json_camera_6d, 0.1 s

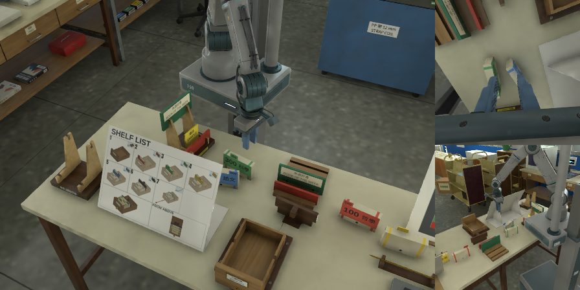R 103 -9 1342, 2 72 69, -67 53 -53, 28. Base. Camera 1930, -2 -72 -69
{"arm": {"position": [0.103, -0.009, 1.342], "rotation": [0.746, 0.453, -0.489, -0.666, 0.525, -0.529], "gripper": 0.028}, "base": [0.000, 0.000, 0.000]}

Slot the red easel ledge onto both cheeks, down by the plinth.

{"arm": {"position": [0.160, 0.009, 1.350], "rotation": [0.823, 0.378, -0.424, -0.567, 0.582, -0.582], "gripper": 0.028}, "base": [0.000, 0.000, 0.000]}
